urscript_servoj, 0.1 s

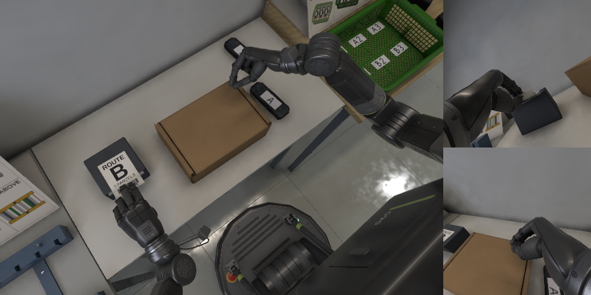R joints 26 25 -21 113 40 -69 51, 499 -85 162, 6 65 -76, 100 -6 3, 0, tips 15 41 124, 24 50 125, 6 50 125, -10 41 60, -22 40 55. L joints 18 62 -70 110 100 68 -50, 445 279 93, 90 -2 -43, -43 0 -90, 0, tips 15 -42 123, 23 -52 126, 6 -53 124, -10 -40 63, -21 -39 57. Torso joints 309. Base. Camera 212 226 812, 24 -25 -94, -61 -79 5
servoj([0.4548, 0.4366, -0.3727, 1.9772, 0.6951, -1.2046, 0.8952]) # right
rq_move(255) # right
set_thumb([0.015, 0.041, 0.124]) # right
set_index([0.024, 0.050, 0.125]) # right
set_middle([0.006, 0.050, 0.125]) # right
set_ring([-0.010, 0.041, 0.060]) # right
set_little([-0.022, 0.040, 0.055]) # right
servoj([0.3162, 1.0821, -1.2245, 1.9278, 1.7483, 1.1793, -0.8734]) # left
rq_move(255) # left
set_thumb([0.015, -0.042, 0.123]) # left
set_index([0.023, -0.052, 0.126]) # left
set_middle([0.006, -0.053, 0.124]) # left
set_ring([-0.010, -0.040, 0.063]) # left
set_little([-0.021, -0.039, 0.057]) # left
set_torso([0.309])
set_base([0.000, 0.000, 0.0000])

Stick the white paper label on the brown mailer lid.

set_thumb([0.015, 0.044, 0.123]) # right
set_index([0.023, 0.048, 0.124]) # right
set_middle([0.006, 0.048, 0.125]) # right
set_little([-0.021, 0.040, 0.054]) # right
servoj([0.3359, 1.1307, -1.2465, 2.0017, 1.7793, 1.1984, -0.9036]) # left
set_thumb([0.017, -0.053, 0.119]) # left
set_index([0.021, -0.043, 0.122]) # left
set_middle([0.006, -0.048, 0.122]) # left
set_ring([-0.010, -0.040, 0.061]) # left
set_little([-0.020, -0.039, 0.054]) # left
